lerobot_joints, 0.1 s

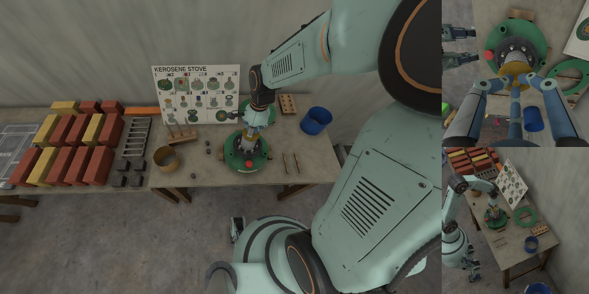R joints -13 14 119 -4 41 37, 387 86 212, -1 -2 -100, 93 -36 0, 10, tips 0 -11 146, 11 7 146, -12 8 146. Torso joints 294. Base. Head 0 62. Camera 35 210 747, 46 0 -89, 0 -100 0
{"j1.pos": -13.0, "j2.pos": 13.5, "j3.pos": 119.3, "j4.pos": -3.7, "j5.pos": 41.4, "j6.pos": 36.9, "grip.pos": 7, "thumb_x.pos": 0.0, "thumb_y.pos": -11.3, "thumb_z.pos": 146.5, "index_x.pos": 11.3, "index_y.pos": 6.8, "index_z.pos": 145.7, "middle_x.pos": -12.3, "middle_y.pos": 7.6, "middle_z.pos": 146.3, "t1.pos": 294.3, "forward.pos": 0.0, "left.pos": 0.0, "turn_left.pos": 0.0, "pan.pos": 0.0, "tilt.pos": 62.3}

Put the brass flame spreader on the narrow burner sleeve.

{"j1.pos": -13.1, "j2.pos": 14.3, "j3.pos": 119.6, "j4.pos": -4.2, "j5.pos": 40.4, "j6.pos": 37.4, "grip.pos": 0, "thumb_x.pos": 0.0, "thumb_y.pos": -0.6, "thumb_z.pos": 141.3, "index_x.pos": -1.3, "index_y.pos": -0.2, "index_z.pos": 139.1, "middle_x.pos": 1.6, "middle_y.pos": -1.2, "middle_z.pos": 138.3, "t1.pos": 294.3, "forward.pos": -0.1, "left.pos": 0.0, "turn_left.pos": 0.0, "pan.pos": 0.0, "tilt.pos": 62.2}
